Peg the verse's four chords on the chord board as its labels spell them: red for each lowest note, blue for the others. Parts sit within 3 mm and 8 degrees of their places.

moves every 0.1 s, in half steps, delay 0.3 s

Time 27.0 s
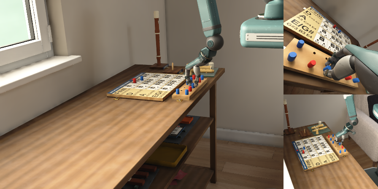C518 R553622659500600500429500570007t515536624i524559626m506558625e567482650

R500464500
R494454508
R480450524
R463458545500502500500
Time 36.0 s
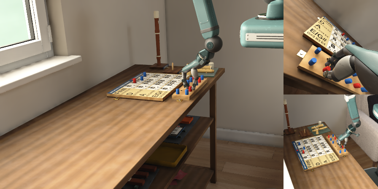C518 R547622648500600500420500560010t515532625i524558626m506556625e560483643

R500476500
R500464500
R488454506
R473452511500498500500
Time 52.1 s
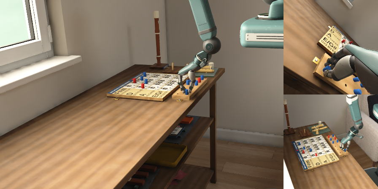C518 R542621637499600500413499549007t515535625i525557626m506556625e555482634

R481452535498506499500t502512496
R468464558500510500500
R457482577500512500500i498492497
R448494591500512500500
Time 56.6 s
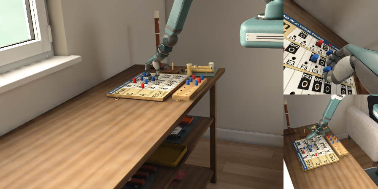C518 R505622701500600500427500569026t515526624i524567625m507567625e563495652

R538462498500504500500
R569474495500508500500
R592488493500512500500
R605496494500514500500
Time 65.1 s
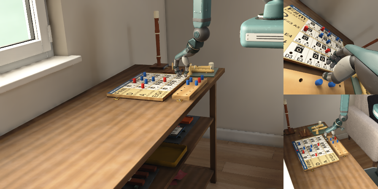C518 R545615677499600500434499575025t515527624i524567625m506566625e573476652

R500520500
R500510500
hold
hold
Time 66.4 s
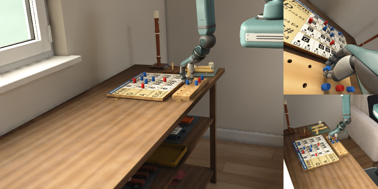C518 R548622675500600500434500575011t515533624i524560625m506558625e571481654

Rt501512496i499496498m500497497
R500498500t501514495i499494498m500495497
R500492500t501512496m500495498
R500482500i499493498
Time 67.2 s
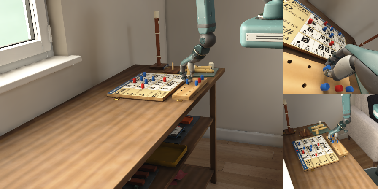C518 R548620675500600500434500575007t515536624i524560625m506556625e572480654

R468466553500502500500
R457480572500502500500
R451492585500504500500
R446498590500504500500
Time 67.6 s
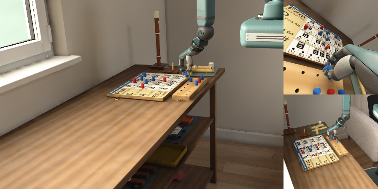C518 R545611679500600500435500576007t515536624i524560625m506556625e576471650

R446500590
R447502588502502501500
R453508580502504501500
R461518568
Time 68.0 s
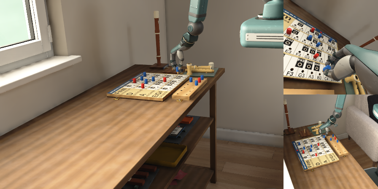C518 R535609697500600499437501577007t515536624i524560625m506556625e575475653

R474530545
R485536526
R495532511
R498522504
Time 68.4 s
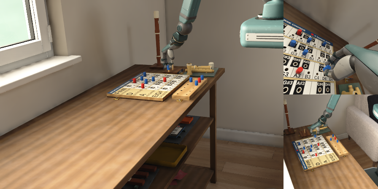C518 R526611711500600499438501578007t515536624i524560625m506556625e574482657

hold
hold
R501500498
hold
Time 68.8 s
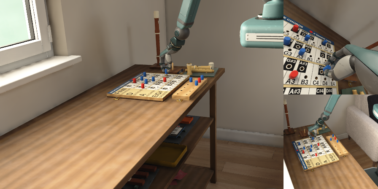C518 R524617715500600500438500579007t515536624i524560625m506556625e573489659

hold
R501502498
R502506496
R502510496
R501512498
R500512500
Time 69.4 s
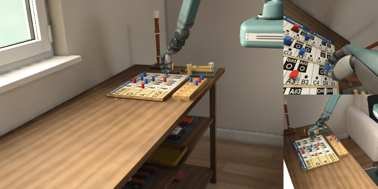C518 R524618715500600500438500579007t515536624i524560625m506556625e573489659

R500512500
R500512500
R500510500
R500508500
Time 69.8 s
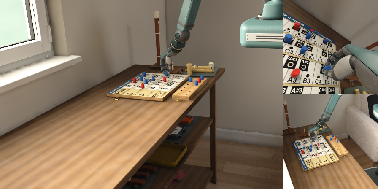C518 R524620714500600500438500579007t515536624i524560625m506556625e572491660

hold
hold
Rt500510497m500496499
Rt500505499i499496499m500498500
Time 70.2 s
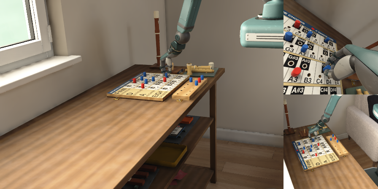C518 R524622714500600500438500579007t515536624i524560625m506556625e572493660

Rt500499500i500501500m500501500
Rt500498500i500503500m500503500
Rt500496500i500505500m500505500
Rt500493500i500507500m500509500
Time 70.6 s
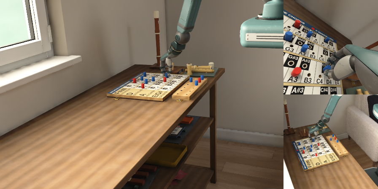C518 R524622714500600500438500579007t515535624i524560625m506556625e572493660

Ri500504500m500508500
Rm500505500
hold
R500494500
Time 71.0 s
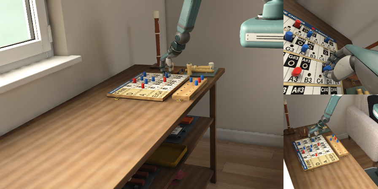C518 R524622714500600500438500579019t515530624i524566625m506563625e572493660

R500484500
R505472494
R514462484
R532464469500502500500
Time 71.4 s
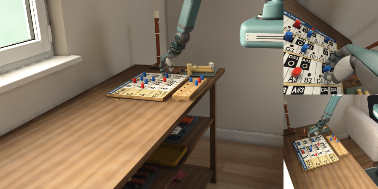C518 R524622714500600500438500579024t515527624i524567625m506566625e572493660

R553478450
R568492435498504499500
R574498429
R572500432500504500500
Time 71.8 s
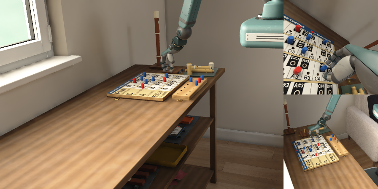C518 R529615710500600500439500579024t515527624i524567625m506566625e575482658

R568502437
R560508444498502499500
R549514452498502499500
R533524467
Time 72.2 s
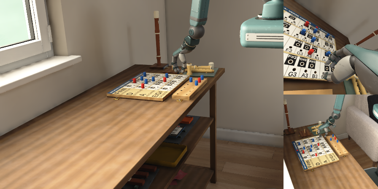C518 R542614697500600500440500580024t515527624i524567625m506566625e577477656

R518532484
R507532494
R503524499
R500514500500500500500
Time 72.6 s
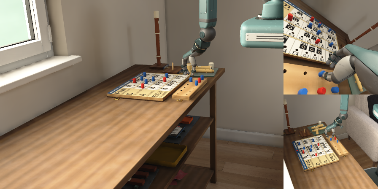C518 R553618687500600500442500581024t515527624i524567625m506566625e578478658

hold
hold
Rt500501500i500499500m500499500
Rt500505500i500495500m500496500
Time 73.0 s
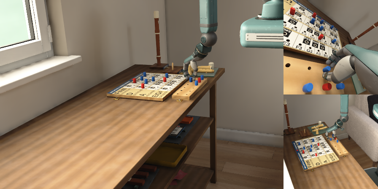C518 R553622686500600500442500581024t515527624i524567625m506566625e577482659

hold
Ri499495500m500496500
Rt500504500i499495500m500495500
Ri500495500
Rt500504500i500495500m500495500
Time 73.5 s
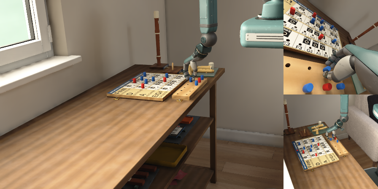C518 R553622686500600500442500581016t515531624i524562625m506563625e577482659

Rt500499500i500499500m500495500
Rt500502499i499498499m500499499
Rt501508497i499496498m500498498
Rt501511497i499495498
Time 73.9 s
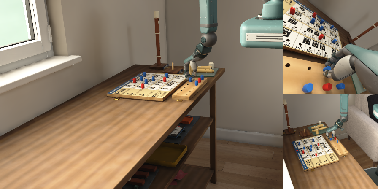C518 R553622686500600500442500581010t515533625i524558626m506558626e577482659

R500496500
R500488500m500497499
R500474500
R499460502
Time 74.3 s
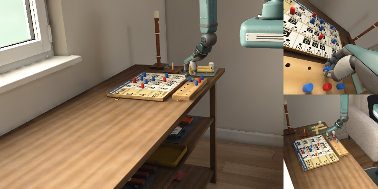C518 R553622686500600500442500581008t515535624i524558625m506558625e577481659

R494452513m500496498
R485450531500502500500
R471462557t502509497i499495498
R459478578500502500500
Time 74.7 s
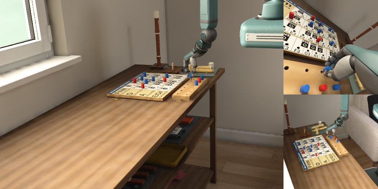C518 R553616687500600500442500581008t515535624i524558625m506558625e579477657

R450492591500504500500
R448496599
R450502596500502500500t501510497i499494498m499496498
R454508589500502500500t501512497i499493498m499495498
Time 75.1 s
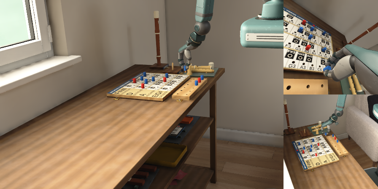C518 R545609702500600500443500582008t515535624i524558625m507558625e581473656

R464522571
R477534549
R488536525
R495530511
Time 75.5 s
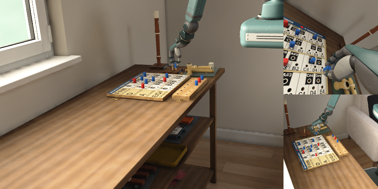C518 R535611720501600499445501583007t515536624i524558625m506558624e579483661

R499520502
hold
hold
hold
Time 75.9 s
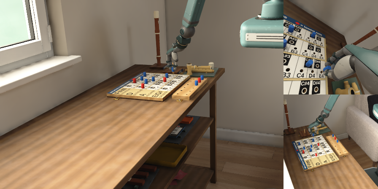C518 R534617724500600500445501583007t515536624i525558625m506558625e578490663

hold
R501502498
R502502496
R502506496
R501508498
R500512500
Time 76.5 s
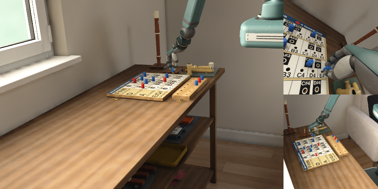C518 R534618723500600500445500583007t515536624i525558625m506558625e578490663

R500512500
R500512500
R500510500
R500510500
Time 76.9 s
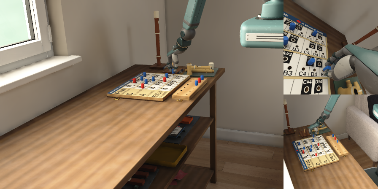C518 R534620723500600500445500583007t515536624i525558625m506558625e578492664

hold
hold
hold
Rt501505498i499496499m500498499
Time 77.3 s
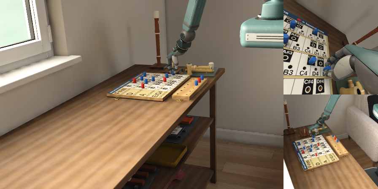C518 R534622723500600500445500583007t515536624i525558625m506558625e577493664

R500500500t499500500i500499500m500499500
Rt500498500i500502500m500502500
Rt500496500i500504500m500504500
Rt500493500i500509500m500508500
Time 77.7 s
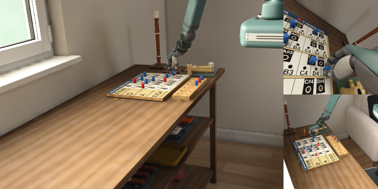C518 R534622723500600500445500583008t515535624i525558626m506558625e577493664

Ri499508500m500508500
Ri499504500m500505501
hold
R500494500
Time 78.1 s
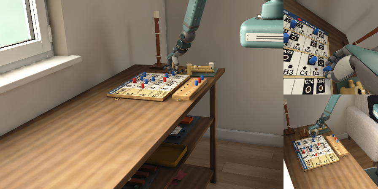C518 R534622723500600500445500583021t515529624i525566626m506565625e577493664

R500482500
R507470490
R519462474
R535466450
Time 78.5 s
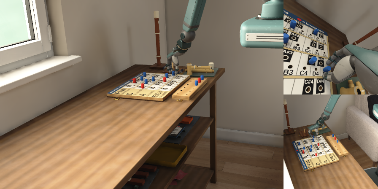C518 R534621723500600500445500583024t515527624i524566626m506567626e577493664

R552480427500502500500
R564494411
R567498406
R566500407
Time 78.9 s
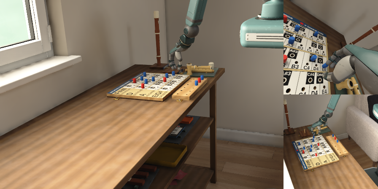C518 R541614713500600500445500584024t515527624i524566626m506567626e580482661

R565502409
R559506417
R551510429498502499500
R538520447
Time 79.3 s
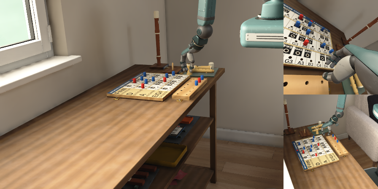C518 R553614696500600500446500584024t515527624i524566626m506567626e582476659

R523532466
R510536485
R502528496500500500500
R500518500
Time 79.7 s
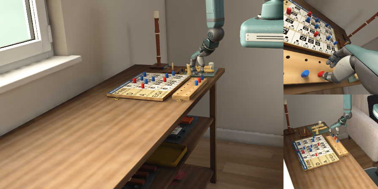C518 R563618682500600500446500584024t515527624i524566626m506567626e582477660

hold
hold
hold
Rt501505500i500494500m501494500
